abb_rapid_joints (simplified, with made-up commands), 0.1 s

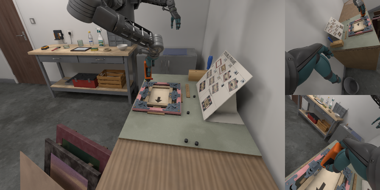R joints 23 90 -60 126 112 -56 -90, 249 -295 1032, -6 1 -100, -32 95 3, 36, tips 19 20 125, 24 71 126, 5 70 125, -10 44 56. L joints 61 106 -71 122 120 -50 -51, 379 400 1196, 1 0 -100, -57 82 -1, 80, tips 14 0 125, 23 -94 126, 6 -94 125, -10 -40 66. Torso joints 550. Base. Camera 409 -1156 1392, -20 83 -52, 98 21 -5
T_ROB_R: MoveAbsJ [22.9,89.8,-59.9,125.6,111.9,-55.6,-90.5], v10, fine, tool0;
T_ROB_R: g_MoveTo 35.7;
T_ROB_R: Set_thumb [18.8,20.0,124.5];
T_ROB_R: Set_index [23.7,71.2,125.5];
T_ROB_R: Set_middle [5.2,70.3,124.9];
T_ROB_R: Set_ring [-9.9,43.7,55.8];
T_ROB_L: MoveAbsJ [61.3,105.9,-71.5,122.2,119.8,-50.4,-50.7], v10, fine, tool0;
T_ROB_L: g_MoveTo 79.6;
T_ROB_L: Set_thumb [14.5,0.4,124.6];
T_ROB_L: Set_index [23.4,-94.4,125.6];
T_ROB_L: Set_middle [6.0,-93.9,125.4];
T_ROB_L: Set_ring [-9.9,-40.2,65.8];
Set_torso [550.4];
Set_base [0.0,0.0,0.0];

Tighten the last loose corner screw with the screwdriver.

T_ROB_R: MoveAbsJ [23.1,89.2,-59.6,125.5,111.5,-57.0,-91.1], v30, fine, tool0;
T_ROB_R: g_MoveTo 20.6;
T_ROB_R: Set_thumb [23.6,54.9,113.0];
T_ROB_R: Set_index [21.8,53.3,120.5];
T_ROB_R: Set_middle [4.9,54.0,118.3];
T_ROB_R: Set_ring [-9.8,43.1,55.8];
T_ROB_L: MoveAbsJ [61.3,105.9,-71.5,122.3,119.8,-50.3,-50.7], v10, fine, tool0;
T_ROB_L: Set_thumb [14.4,-0.4,124.6];
T_ROB_L: Set_index [23.4,-94.6,125.6];
T_ROB_L: Set_middle [6.0,-94.1,125.4];
T_ROB_L: Set_ring [-9.9,-40.1,65.1];
Set_base [0.0,0.1,0.0];
